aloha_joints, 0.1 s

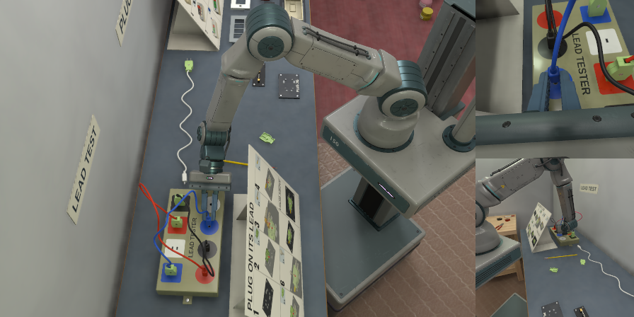R joints 38 55 6 108 82 48 -158, 573 -120 75, 52 61 -60, 76 -66 0, 13. Torso joints 598. Base. Camera 844 381 1238, -32 -44 -84, -80 60 -1
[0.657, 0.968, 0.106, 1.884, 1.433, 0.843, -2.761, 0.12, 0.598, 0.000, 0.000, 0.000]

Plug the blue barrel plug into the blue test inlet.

[0.649, 0.964, 0.101, 1.884, 1.427, 0.835, -2.747, 0.00, 0.598, 0.000, 0.000, 0.000]
